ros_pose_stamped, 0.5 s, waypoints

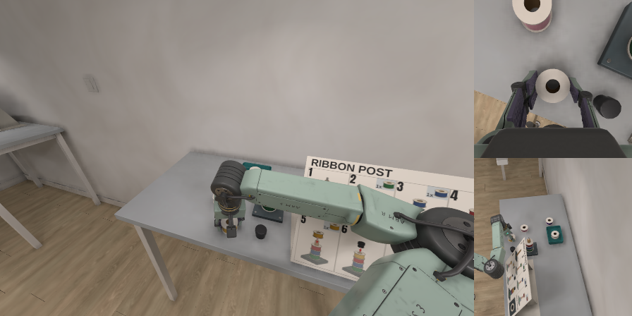R 597 105 27, 30 9 -95, 27 -96 -1, 55. Base. Camera 245 16 485, 85 15 -50, 18 -98 0
pose: {position: {x: 0.5965, y: 0.1046, z: 0.0271}, orientation: {x: -0.978, y: -0.135, z: -0.155, w: 0.025}}
gripper: {position: 0.0551}
base: {forward: 0.0000, left: 0.0000, turn_left: 0.000}

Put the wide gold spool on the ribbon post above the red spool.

pose: {position: {x: 0.6362, y: 0.0565, z: 0.1449}, orientation: {x: -0.987, y: -0.055, z: -0.152, w: 0.010}}
gripper: {position: 0.0474}
base: {forward: -0.0001, left: -0.0001, turn_left: 0.000}
